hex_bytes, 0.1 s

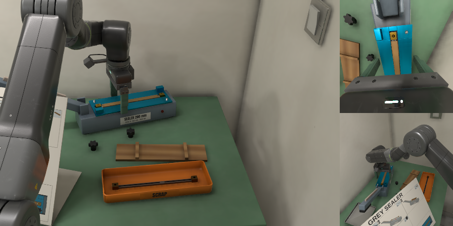R -121 708 1105, 0 100 0, -39 0 92, 96. Base. Camera 780, 3 56 83, 100 -5 0

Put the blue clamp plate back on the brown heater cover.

7FF7FA7FB8008008001A4800800800
